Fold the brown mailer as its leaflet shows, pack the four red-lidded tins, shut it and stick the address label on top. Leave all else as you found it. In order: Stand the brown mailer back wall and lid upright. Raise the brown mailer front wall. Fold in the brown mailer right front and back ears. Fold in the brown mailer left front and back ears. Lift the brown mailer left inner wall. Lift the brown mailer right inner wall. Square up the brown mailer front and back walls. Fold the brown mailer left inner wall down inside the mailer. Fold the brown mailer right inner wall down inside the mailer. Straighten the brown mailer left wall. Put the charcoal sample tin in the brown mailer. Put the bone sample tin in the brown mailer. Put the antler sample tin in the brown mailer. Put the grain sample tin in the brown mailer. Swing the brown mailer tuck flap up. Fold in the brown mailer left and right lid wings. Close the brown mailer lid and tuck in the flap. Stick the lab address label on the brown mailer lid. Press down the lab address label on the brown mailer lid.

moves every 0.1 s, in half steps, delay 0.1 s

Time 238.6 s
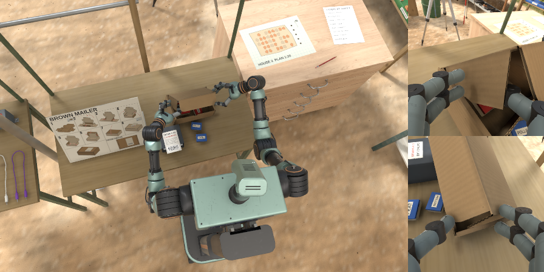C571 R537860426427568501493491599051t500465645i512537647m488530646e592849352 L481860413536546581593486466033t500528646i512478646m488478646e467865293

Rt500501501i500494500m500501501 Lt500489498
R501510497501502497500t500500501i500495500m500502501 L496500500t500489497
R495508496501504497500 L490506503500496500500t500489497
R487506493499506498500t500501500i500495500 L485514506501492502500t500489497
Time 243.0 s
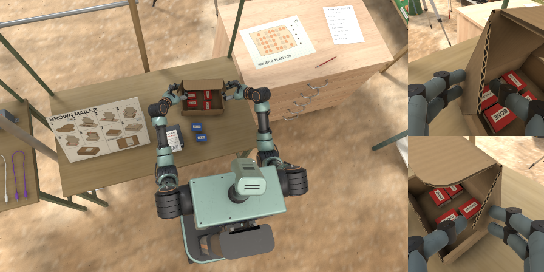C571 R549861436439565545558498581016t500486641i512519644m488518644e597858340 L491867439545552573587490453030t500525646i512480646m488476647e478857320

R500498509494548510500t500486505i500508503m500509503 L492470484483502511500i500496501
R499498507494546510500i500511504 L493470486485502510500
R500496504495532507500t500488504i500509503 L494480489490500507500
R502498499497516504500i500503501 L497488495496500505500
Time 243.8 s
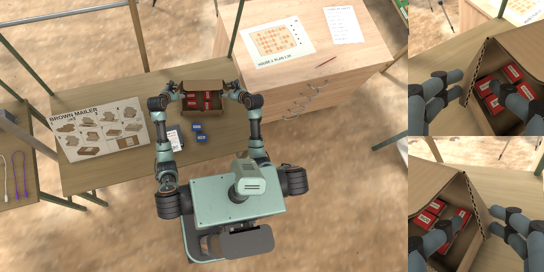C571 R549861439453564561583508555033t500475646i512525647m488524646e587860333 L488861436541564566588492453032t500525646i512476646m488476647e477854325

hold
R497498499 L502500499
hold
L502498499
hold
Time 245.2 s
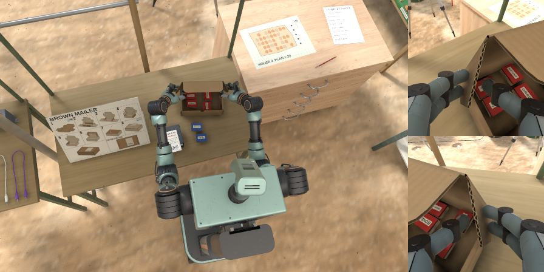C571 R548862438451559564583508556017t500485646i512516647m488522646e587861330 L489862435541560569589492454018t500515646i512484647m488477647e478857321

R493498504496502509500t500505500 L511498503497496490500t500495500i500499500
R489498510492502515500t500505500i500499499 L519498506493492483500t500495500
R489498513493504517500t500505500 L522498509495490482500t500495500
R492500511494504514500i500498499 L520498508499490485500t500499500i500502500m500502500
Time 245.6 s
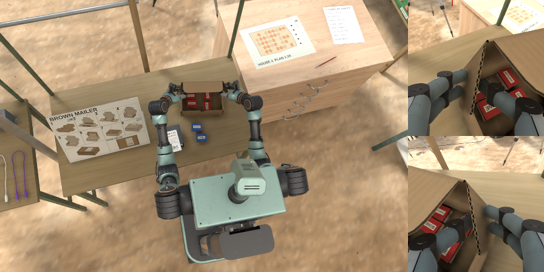C571 R546862440447558562582517554012t500491646i512517647m488523646e588861332 L492862436543558570590483459012t500508646i512482647m488477647e479856322

R492498506498504513500t500505497i500493498m500495499 L518498504501492488500t500495497i500508498m500507498
R493498504498504510500t500513492i500486495m500487496 L517498502500492491500t500487492i500515494m500514495
R494498501t500520486i500479491m500480493 L513500502499496494500t500479486i500523490m500520492
Rt500518488i500478491m500482493 Lt500481488i500524490m500517493
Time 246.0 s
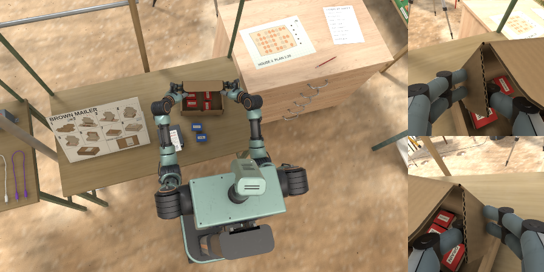C571 R545862442446555563583523551001t500499642i512515646m488518645e589860332 L494862437542555572591477465002t500502642i512483646m488484645e482857321

Ri500478491
Rt500516490m500484494
Lt500484490
R495496498 L510498497
R500496504501496502500 L513498500
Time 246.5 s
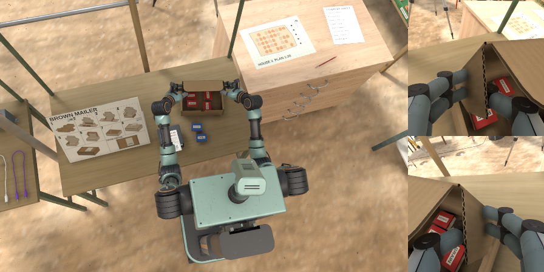C571 R545862442446556563583523551000t500499641i512515646m488517645e588860332 L494862437542555572591477465001t500501641i512483646m488484644e482857321

R507496510 L520498503501500497500
R511498512501494502500 L526498507501498497500
R511498512499494503500 L526500507500498500500
R511498512499494503500 L526500507500498500500
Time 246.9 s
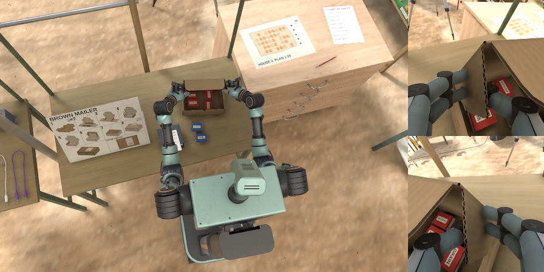C571 R547862444445555562582523553000t500499641i512514646m488517645e591860334 L496862438540555573591477467001t500501642i512483646m488484644e484857322

R509498513500494500500 L526500507
R505498509 L520500503501500497500
hold
hold
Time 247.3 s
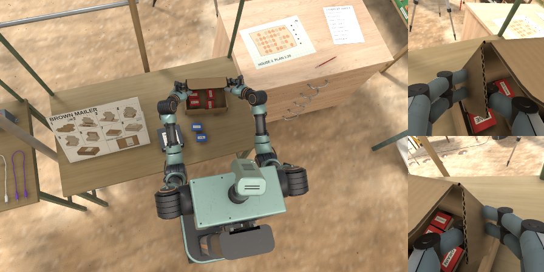C571 R550862446444556561581522554000t500499641i512514646m488517645e595859337 L498862440539555574592477469001t500501642i512483646m488484644e488856322

R494498497499498503500
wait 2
Rt500512493i500484494m500488496 Lt500488493i500518493m500512496
Rt500504498i500494498m500496499 Lt500496498i500506498m500504499
Rt500499500i500501500m500501500 L506498499t500501500i500499500m500499500
Rt500498500i500502500m500502500 L506498499t500502500i500498500m500498500
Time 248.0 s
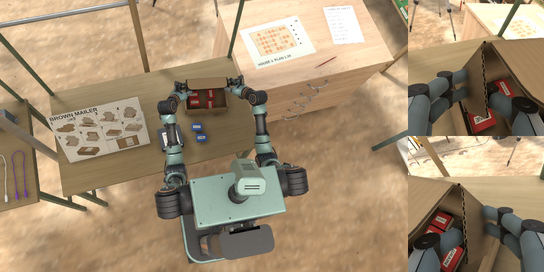C571 R550862446443555561581523554001t500498642i512515646m488518645e595859337 L499862440539555574592477469002t500502642i512482646m488483645e488856322

R495498498
hold
hold
R497498499 Li500502500
R496498497i500498500 Li500503500
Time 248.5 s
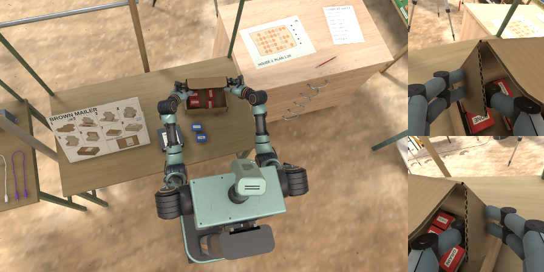C571 R549862446443555561580523555006t500497642i512518646m488520645e595859338 L499862440540555574592476468007t500503642i512479647m488481645e488856322

R496496488502502499500 L502498490500502500500
R496494475502504499500 L501494479i500504499m500502500
R497492468500506500500i500496499 L500492473499504498500
R498490465500506500500m500497499 L500490470
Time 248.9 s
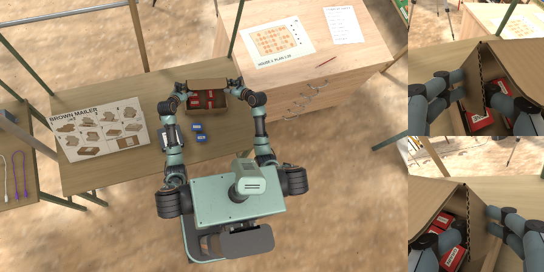C571 R549861444444555562582523553007t500497642i512519647m488521645e594860336 L499861438540555573592476468007t500503642i512479647m488480645e488857321

R496490466501506497500 L501492472501504497500i500505499m500503499
R497492468501506497500i500495498 L502494474
R498494479m500497499 L500494482
R497496490500502500500i500495498 L501496493500502500500
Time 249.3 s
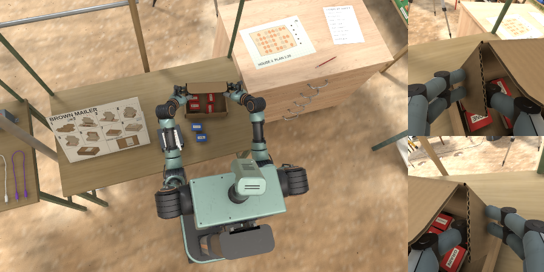C571 R549860438448556565584522549006t500497642i512518646m488521645e591862329 L499860433542554573591475466006t500503642i512480647m488481645e487859318

Ri500495499 Li500505498
R499498498i500495499m500497500
Lm500503499
Ri500494499 L503496496
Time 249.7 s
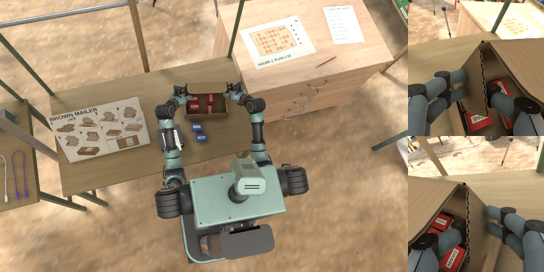C571 R549860438448556565585522548005t500497642i512518646m488520645e590862329 L499860433543554572591475466006t500504642i512480646m488481645e487859318

R495496498497502504500t500488501i500501499m500505500 L505498497499500498500t500512501i500498499m500495500
R489498501489510513500t500484503i500503500m500508501 L507500501495496496500t500516502i500497499m500491501
R484500504483516520500t500484503i500505500m500510501 L512502505492494493500t500516503i500496500m500489502
R484498504482518521500t500490502i500503499m500508501 L512502505492494493500i500498500m500491502
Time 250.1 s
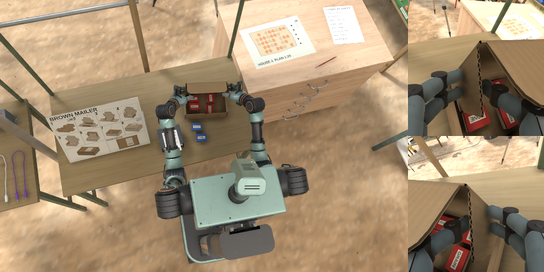C571 R547860438448556564585531541026t500483644i512523647m488528646e589862329 L500861433542556572591471469026t500517644i512475646m488474645e488858318

R485498501484514517500i500501499m500506501 L509500504495496494500t500505502m500494502
Rt500497501 Lt500503501
R493502504t500504499i500496500m500497500 L503502505
R492502511t500513496i500489498m500488498 L498502513500500500500i500503500m500501500
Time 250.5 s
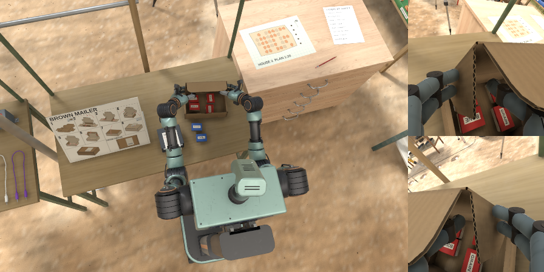C571 R546860439448557564585540534035t500478645i512527646m488534647e587861330 L500860434542556571591468472035t500522646i512472646m488468647e489858319

R490502516498498501500t500522491i500481495m500480495 L494502519i500504500m500503499
R488502520t500518492m500482495 L493502522499498498500
R488498520500496500500t500487504i500499502m500496501 L493500522i500505500m500504499
R487496518t500479507m500501503 L495500521500498500500i500506500
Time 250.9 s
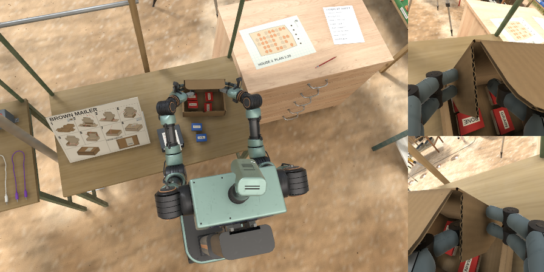C571 R544861443448557563585540534009t500494640i512520645m488520644e587859334 L498860438541556572591468473036t500523646i512471646m488469647e487856323

R489496517t500480506i500503502m500502503 L495502521m500503500
R490498519501498502500t500492502i500501501 L496500522i500506500
R489500522t500499501m500499501 L494500519497500499500i500506500
R489502522500496500500t500501500
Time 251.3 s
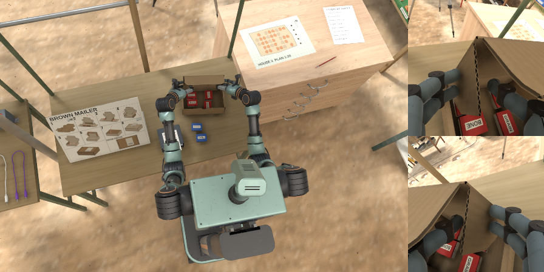C571 R543860446447556563584540535032t500476645i512525647m488524647e586858337 L497860442540556573591469474033t500523646i512474647m488472646e486855325

R489504517i500497500m500497500 L499502503500500500500
hold
Ri500496499 Lm500499500
Ri500495499m500496499
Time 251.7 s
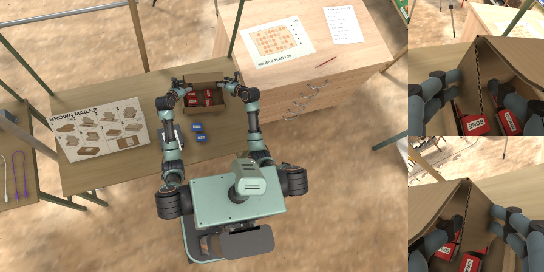C571 R542860449446557563584540536031t500477645i512525647m488524648e586856340 L497860443540556573591469474033t500523646i512474647m488472646e485854326

Ri500494499 L504502498
Ri500494499
Ri500493499m500496499 L504500498498500496500m500501500
R494500497503496496500 L506500499494494489500m500502500
R493502495506492495500i500492499m500496498 L508500498493490486500m500503500
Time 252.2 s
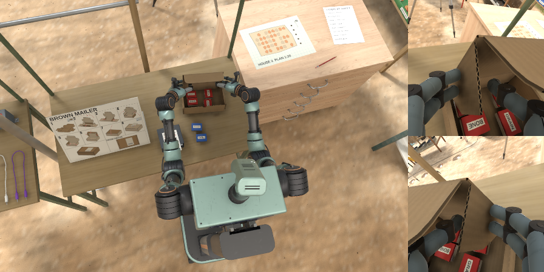C571 R542860449446557563584540536030t500477645i512525647m488523647e586856340 L497860443540556573591468475033t500523646i512474647m488471646e485854326

R494506488514494497500m500496498 L509504491502492490500
R496510479519496501500i500491498m500496498 L509510482513498495500m500503500
R497514472522498504500i500491498 L509516473522500500500i500505499
R496516471524498503500i500491498 L509518473526502502500m500502500
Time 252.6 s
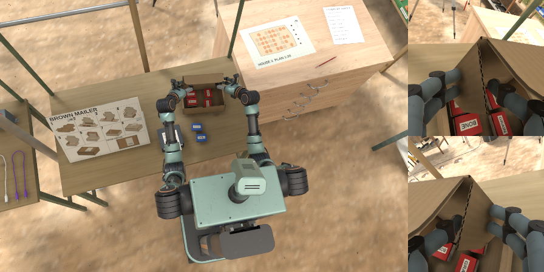C571 R542861447446551567584534542029t500477645i512525647m488521646e587860333 L497861441539551577590463478032t500523646i512474647m488473647e487858320

R497518472526498502500i500490498 L508522476526502502500m500502500
R496520475527498504500m500498500 L507522478526502502500
R497520477524498503500i500489497 L507522478523502501500
R496520479522498504500 L508522480523502501500m500502500
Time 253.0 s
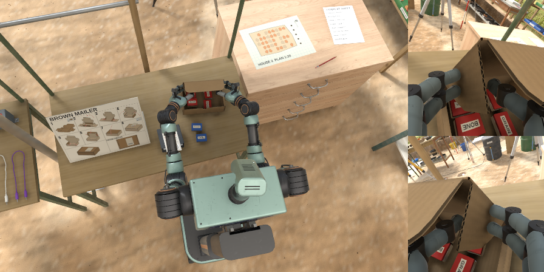C571 R543864443445539574584528547029t500477645i512524647m488521646e587863324 L498864437538538584591469473032t500523646i512474647m488474647e489861312

R495518482520498503500i500489497 L507522483522502502500
R495520482519498501500i500488497m500499500 L506522486519502501500
R494518485517498502500 L505520488516502501500m500502499
R496516488513498502500 L504516491513502502500i500507499m500502499
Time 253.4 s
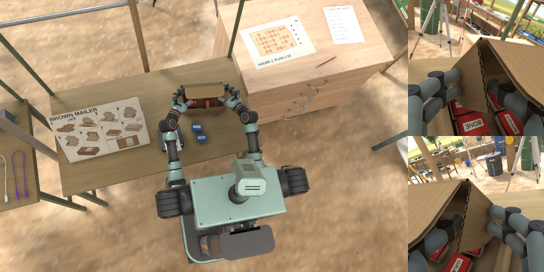C571 R543867440445526579583522551029t500477645i512524647m488521646e588865316 L499867434538526589591474468033t500523646i512473647m488474647e490864304

R496512493507498501500i500487496 L503512494
R495506496 L503504496503502501500
Li500508499
hold
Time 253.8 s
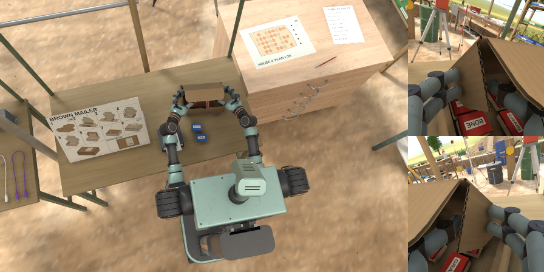C571 R543869439444520581583519552028t500477645i512523647m488521646e589865313 L499869432538521590592477467032t500523646i512473647m488475646e490865301

Ri500488497m500500501 Lt500495500i500504499m500501500
L502502499i500501500m500499500
Rm500501501 L502502499502502504500t500495500
L499504498501502506500t500495500i500501500
L499504498501502506500t500495500i500501500
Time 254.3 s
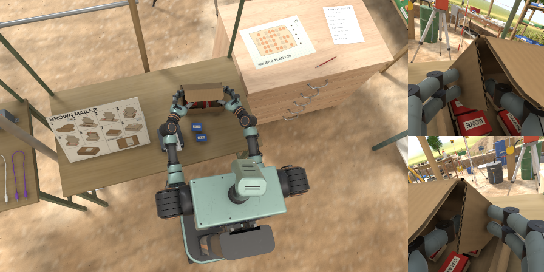C571 R543869438444521580583519553027t500477645i512521646m488521647e589865313 L498869432538520590592478467029t500518646i512471647m488473646e490865301

Rm500500499 L496502497502502508500t500495500
L495502498504504507500t500495500
Ri500493498 L495502498504504507500t500495500i500502499
Ri500494498 L495502498502502508500t500495500
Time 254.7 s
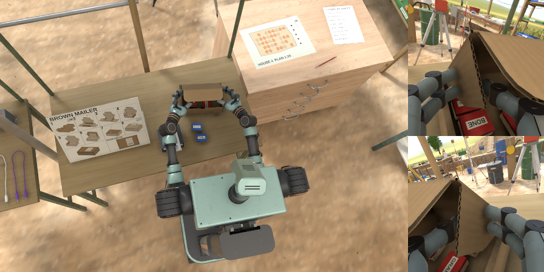C571 R543869438444521580583520553026t500477645i512518646m488521647e589865313 L498870432538520590592483465024t500512646i512469647m488473647e489865301

Ri500496499 L496502497503502510500t500495500
L496502497505502509500t500497499i500503500m500502500
Ri500498499 L495502498504502507500t500496497i500505499m500504499
Ri500498500 L495500498503502505500t500496497i500507499m500506499
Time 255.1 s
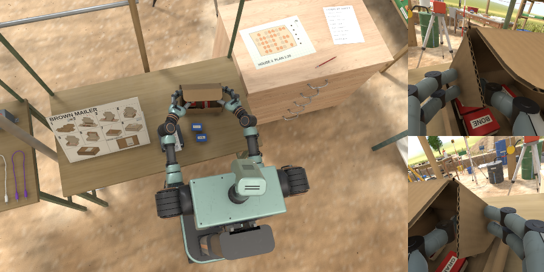C571 R543869438444521580583520553026t500477645i512517645m488522646e589865313 L497871432538520590593489464019t500507646i512470647m488473646e488865301

Ri500499500 Lm500505499
Ri500500501 Lt500499500
hold
Ri500501500
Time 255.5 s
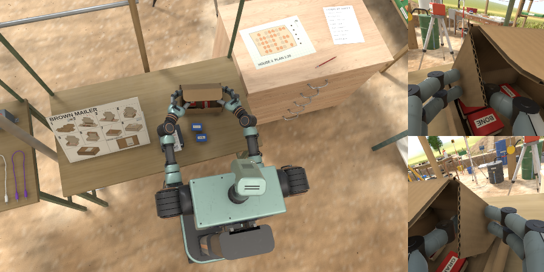C571 R543869438444521580583520553027t500477645i512519646m488522646e589865313 L496871432538520590593492463012t500503643i512473646m488476646e487865301

Ri500501500 Lt500499500
Ri500501500
Ri500501500 Lm500503500
hold
Ri500501500
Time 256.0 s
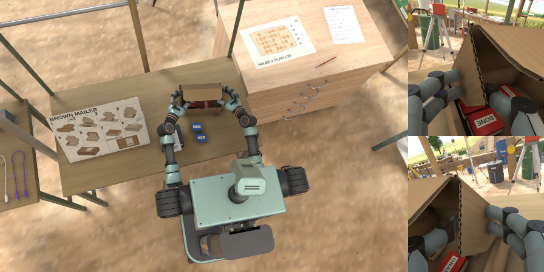C571 R542869438444521580583519553028t500477645i512521646m488523646e589865313 L496871432538520590593492463011t500503643i512473646m488476646e487865301

Rm500499500 Li500504499m500503499
hold
Lt500499500
Rm500498500
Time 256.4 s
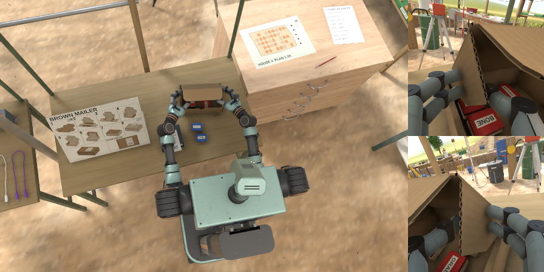C571 R542869438444521580583519553029t500477645i512522646m488523647e589865313 L496871432538520590593492463010t500502643i512474646m488477646e487865301

hold
Lm500503500
Rm500497500
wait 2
Rm500497500 Li500504500
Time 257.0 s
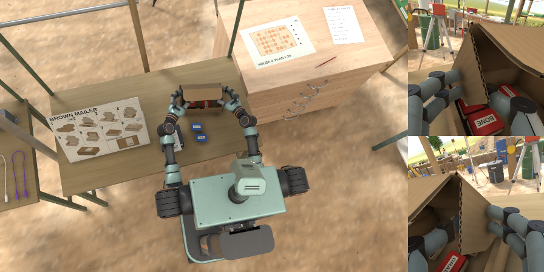C571 R542869438444521580583519553028t500477645i512522646m488523647e589865313 L496871432538520590593492463009t500502643i512474646m488478646e487865301

hold
hold
Lt500499500m500503499
Rm500497499 Li500504499
hold
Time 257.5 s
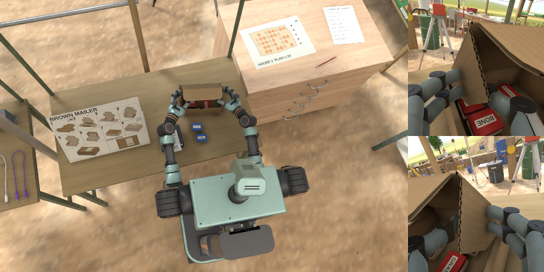C571 R542869438444521580583519553028t500477645i512522646m488522647e589865313 L496871432538520590593492463007t500501643i512475646m488479646e487865301

hold
L502498499496498502500
L500498500495494503500
L501498502492490502500
L499498503491488500500
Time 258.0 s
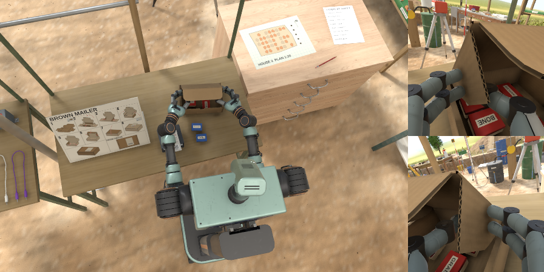C571 R542869438444521580583519553028t500477645i512522646m488522647e589865313 L495871433534523591594492467006t500501643i512476646m488479646e489865301

L499496503492490502500
Rm500498499 L498496501493492504500
L498496501495494503500t500499500i500502500m500502500
Rm500498499
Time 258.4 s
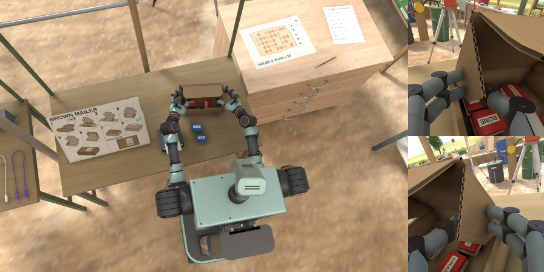C571 R543869438444521580583519553028t500477645i512522646m488522647e589865313 L495871433529528592596492472005t500501643i512477646m488480646e491864302

Li500502500m500502500
Lt500498499i500503499m500503499
Lt500497499i500504499m500504499
Lt500496498
Lt500496498i500504499m500505499
Lt500495498i500505499m500506499
Li500506499
R500500496501496502500 L501502497503500501500t500494497i500507498m500507498
R498504492503488505500 L502506495504500500500t500492496i500507498m500508498
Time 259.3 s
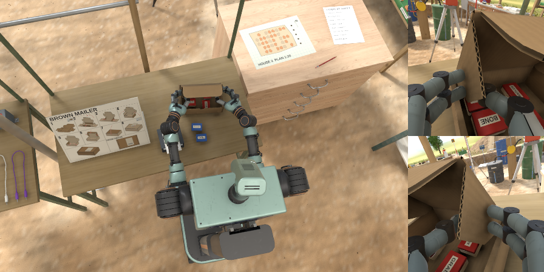C571 R542869438444521580583519553028t500477645i512522646m488522646e589865313 L494871434528529592596492473002t500499643i512479646m488481646e492864302

R498508492505488504500 L501510493504500500500i500508498m500509498
R501508493 L503512492504500500500t500491495m500509497
R500508491503498501500 L501512493504500500500t500490495i500509498m500511497
R500508491 L501512493506500499500t500490494i500510497
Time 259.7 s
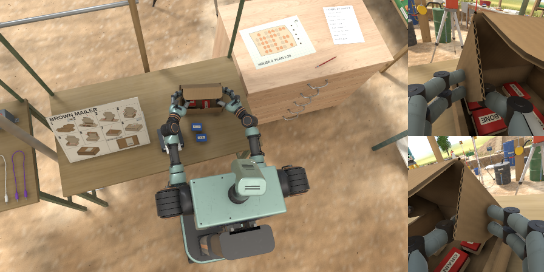C571 R542871437439518577579520558028t500477645i512522646m488522646e592866314 L494872433527526593596493473001t500498643i512480646m488481646e492865300

R499506494503500501500i500500501m500498500 L502510495504502500500t500489494m500512496
Lt500488493i500511497m500513495
hold
L501502497500500500500t500487492i500512497m500515495
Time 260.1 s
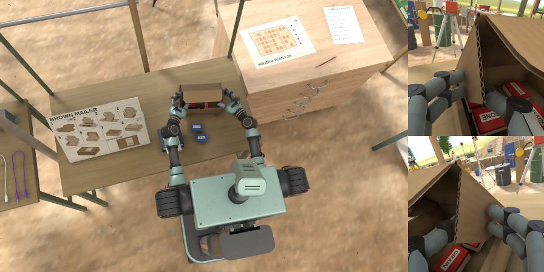C571 R542872436438517577579519559029t500477645i512523647m488522647e592866313 L494874432528523593596494473000t500498643i512481645m488481646e492865299

Lt500486491i500512496
hold
Rt500498500i500501500m500499500 L504500498t500484490i500513496m500516494
R502496490t500490500i500510499m500509500
R507494478t500486500i500517499m500516500 Lt500483489i500514495m500518493
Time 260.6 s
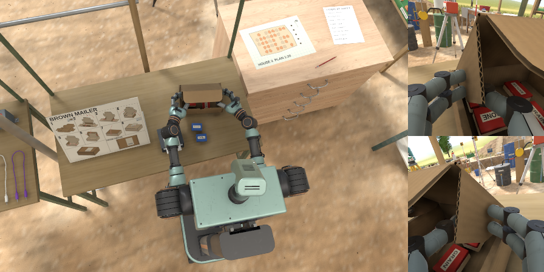C571 R542872436438517577579519559029t500476645i512523647m488522647e592866313 L494874432527523593596495473000t500498643i512481645m488482646e492865299

R511492465i500514499m500516499
R514490454t500494500i500507500m500511499 Lt500482488i500515495m500519492
R524486451i500501500m500502500
R534484453i500499500m500498500 Lt500481487i500516495m500520492
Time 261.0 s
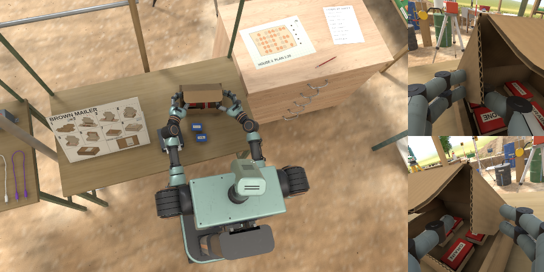C571 R544871430438517577579519559057t500464645i512537646m488538646e593867307 L494874432527523593596495473000t500498643i512482645m488482646e492865299

R554482465501496497500
R569478477500492496500
R568468496494476489500
R555460510488454477500
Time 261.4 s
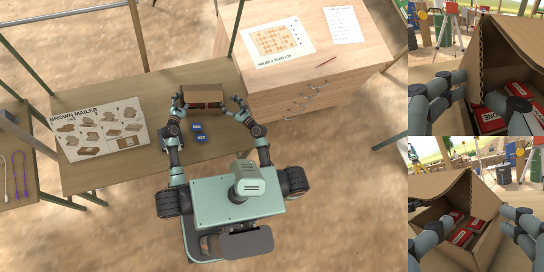C571 R554867423437518575577518561057t500463646i512537646m488537646e605867301 L494874432527523593596495473000t500498643i512482645m488482646e492865299

R539452518486438469500
R526454520484434465500
R505454522484434465500
R483452527484434465500
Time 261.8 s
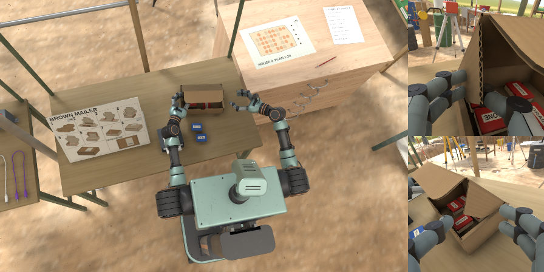C571 R562860425419537545552512584056t500463646i512537646m488537646e627860324 L495874432527523593596495473000t500498643i512482645m488482646e492865299

R461452529484434465500
R448452529484436465500
R432456524486442469500
R417466518489452474500
